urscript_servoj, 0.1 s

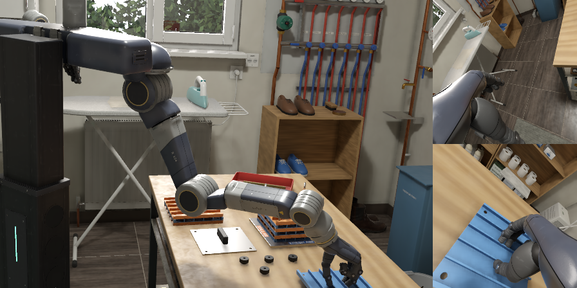R joints 81 35 7 59 22 -67 -47, 216 -730 33, 0 0 -100, 71 -70 0, 29, tips 15 24 124, 24 68 126, 7 68 125, -10 40 61, -21 40 55. L joints -95 -66 144 125 79 -113 19, 336 357 364, 0 0 -100, -100 0 0, 96, tips 15 12 123, 21 -106 124, 4 -106 125, -13 -107 122, -28 -104 102. Torso joints 657. Base. Camera -1060 -1127 746, 82 50 -28, 54 -84 6
servoj([1.4073, 0.6083, 0.1247, 1.0363, 0.3845, -1.1687, -0.8179]) # right
rq_move(178) # right
set_thumb([0.015, 0.024, 0.124]) # right
set_index([0.024, 0.068, 0.126]) # right
set_middle([0.007, 0.068, 0.125]) # right
set_ring([-0.010, 0.040, 0.061]) # right
set_little([-0.021, 0.040, 0.055]) # right
servoj([-1.6509, -1.1573, 2.5071, 2.1741, 1.3790, -1.9685, 0.3235]) # left
rq_move(0) # left
set_thumb([0.015, 0.012, 0.123]) # left
set_index([0.021, -0.106, 0.124]) # left
set_middle([0.004, -0.106, 0.125]) # left
set_ring([-0.013, -0.107, 0.122]) # left
set_little([-0.028, -0.104, 0.102]) # left
set_torso([0.657])
set_base([0.000, 0.000, 0.0000])

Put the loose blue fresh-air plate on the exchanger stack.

servoj([1.4060, 0.6135, 0.1237, 1.0614, 0.3785, -1.1963, -0.8029]) # right
rq_move(217) # right
set_thumb([0.017, 0.041, 0.120]) # right
set_index([0.023, 0.059, 0.123]) # right
set_middle([0.006, 0.061, 0.123]) # right
set_ring([-0.010, 0.041, 0.059]) # right
set_little([-0.021, 0.040, 0.054]) # right
set_base([0.000, 0.000, 0.0003])
